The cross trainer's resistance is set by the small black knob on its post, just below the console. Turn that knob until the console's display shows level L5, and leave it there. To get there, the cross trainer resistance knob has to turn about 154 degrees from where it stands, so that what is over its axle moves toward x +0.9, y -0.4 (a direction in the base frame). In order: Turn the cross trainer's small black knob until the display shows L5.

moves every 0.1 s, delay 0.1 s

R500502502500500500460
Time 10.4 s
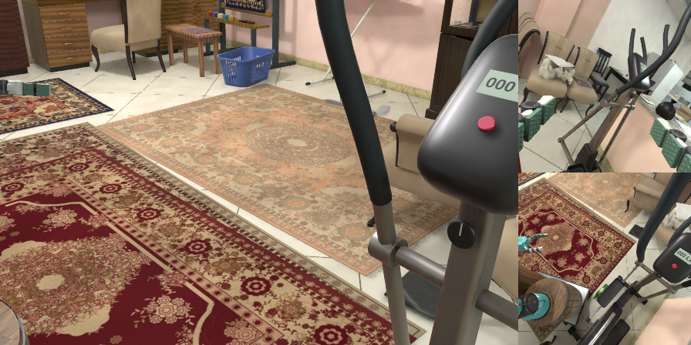C526 R402560473600507501503470405116

R504502500502500501460
R512504497504500504460
R521506493507500507500
R527508490509500509460
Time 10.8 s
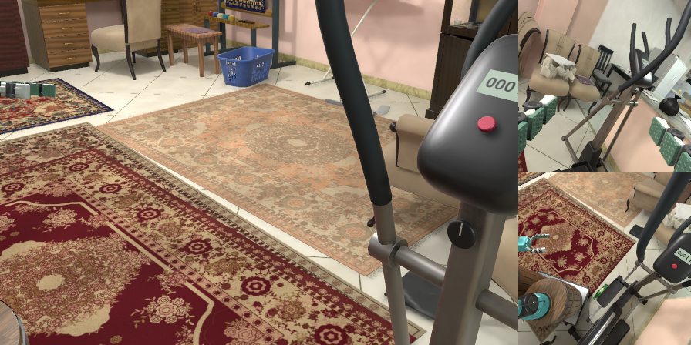C526 R405561472599511501504474404109

R533509486512501510466
R538510483514502511500
R540511481514502512500
R541511478515502512500
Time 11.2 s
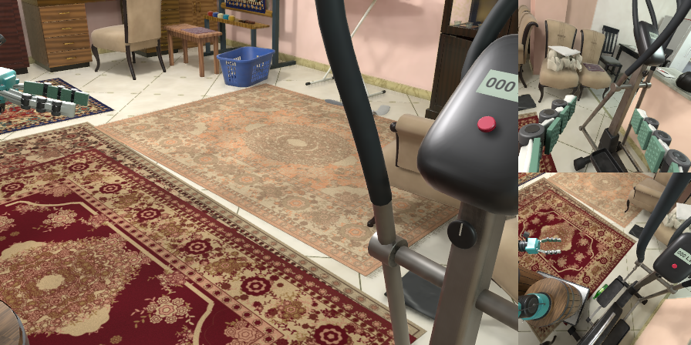C526 R421564465596527502504493400071

R541511477515502511500
R540511476514503510500
R539511476514503509500
R538511475514503508500
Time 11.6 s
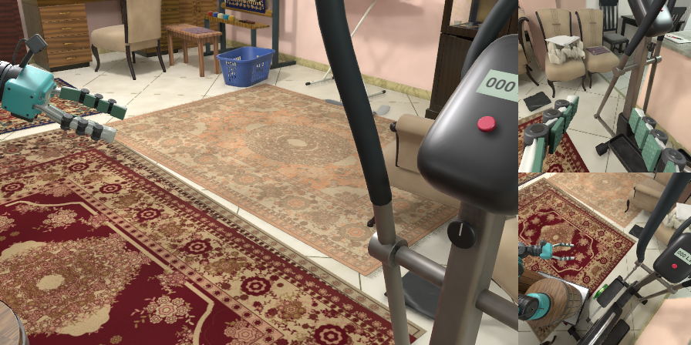C526 R442570453590543507498519402069

R537511475513504508500
R537511475513504507500
R537510474513504506500
R538510472513505506500
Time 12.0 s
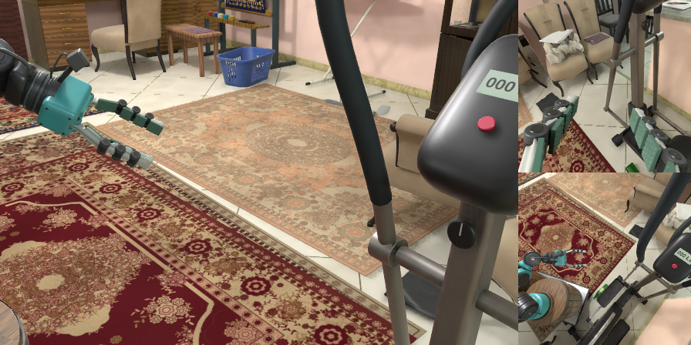C526 R457574442586551511491535407069

R540511471513505506500
R542511470513505505500
R542510469514505505500
R543510469515506504500
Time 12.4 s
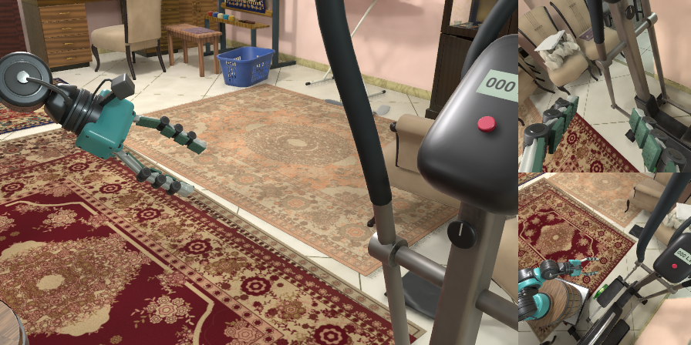C526 R474578429582556516481553417069

R544511469515506503500
R544511469515505503500
R544511470515505503500
R545511472516505502500
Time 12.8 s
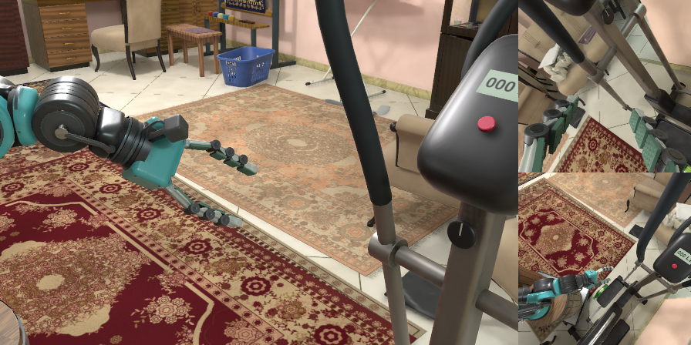C526 R494583414580555524472570434069

R545510473517504501500
R544509476518503500500
R543509479519503499500
R541508482518502499500
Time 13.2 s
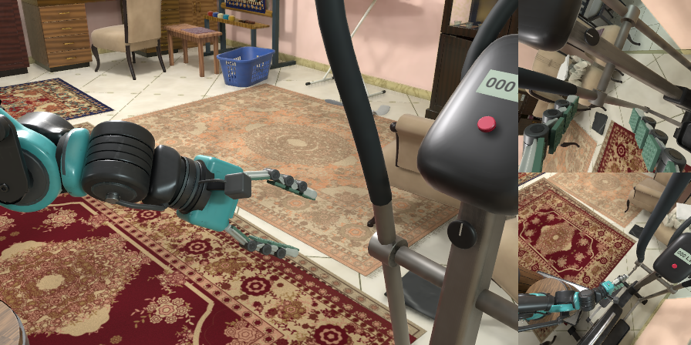C526 R514587402581548534468584457069

R539507486518501499500
R537506490519500498500
R535506492519500498500
R533505494518499498500
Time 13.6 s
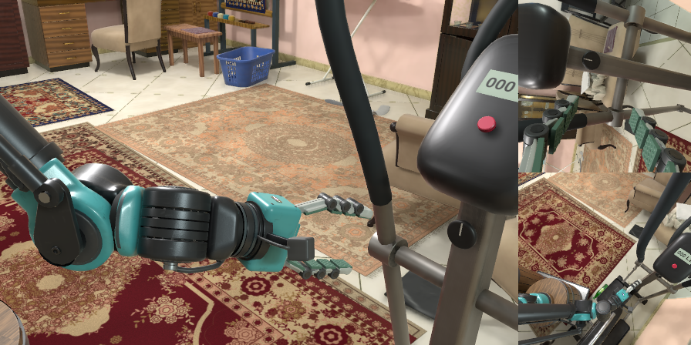C526 R531590396582534546470594483069

R532504498518498498500
R531504500519497498500
R529503503518497498500
R525502504517497498500
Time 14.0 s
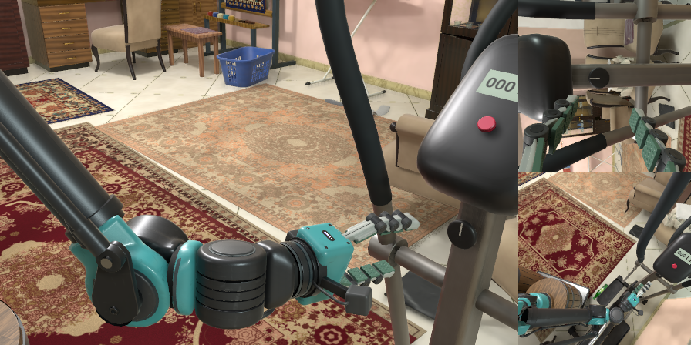C526 R545591394581517556473596510069

R522502505515496498500
R517502505512496498500
R512501505509498498500
R507501504505499499500
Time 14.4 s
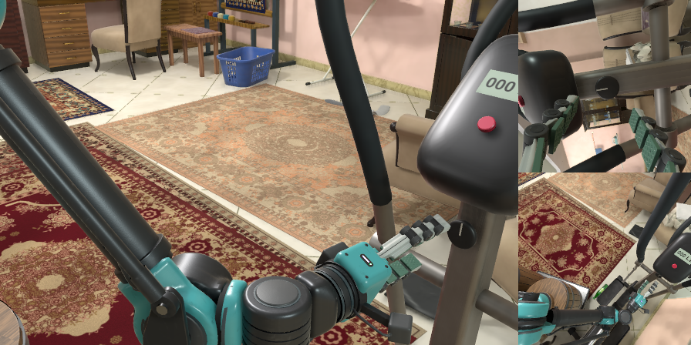C526 R554592396578502562475592529069

hold
hold
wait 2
R499500502
R500500503
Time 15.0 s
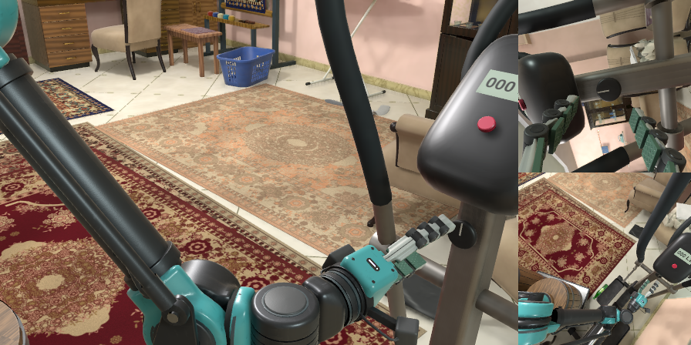C526 R555592396578500562475592531069

R500501503
hold
hold
R510503507
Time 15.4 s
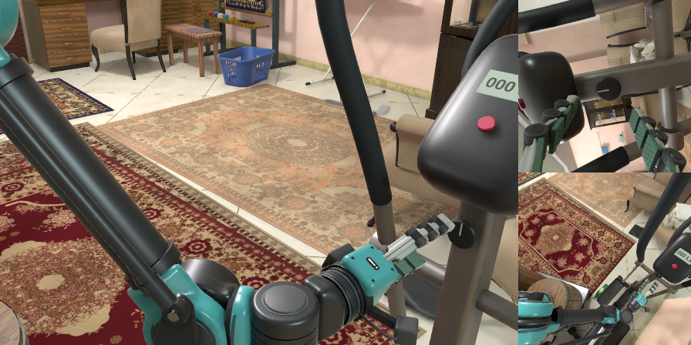C526 R555592397578500562475592531069

R520505512
R525506516
R525504516500500500486
R521503515
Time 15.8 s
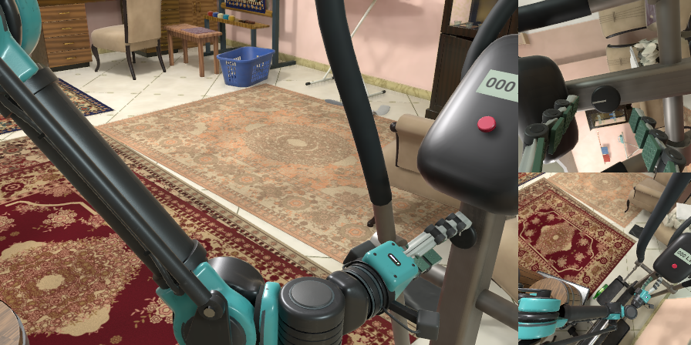C526 R564594402578500563475592531069

R515502512500500500461
R508501508
R503500505
hold
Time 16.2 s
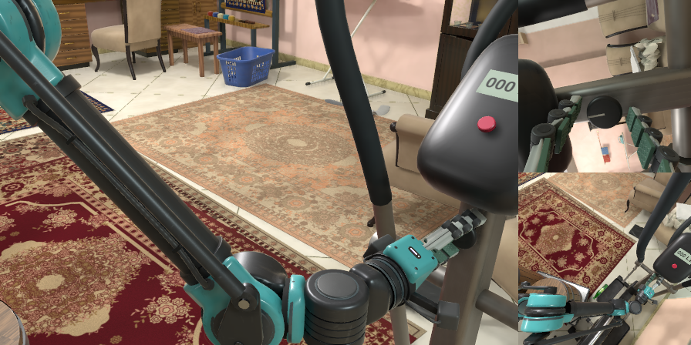C526 R570594406578500563475592531055

hold
hold
hold
hold
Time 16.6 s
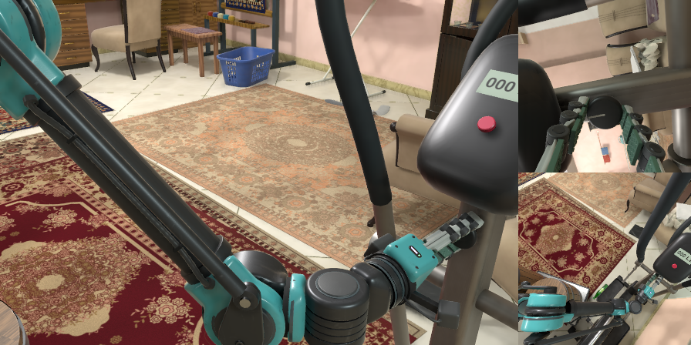C526 R570594406578500563475592531042

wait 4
R499501501510500508500
R499501501522500517500
R499501501532500525500
R499501501539500531500
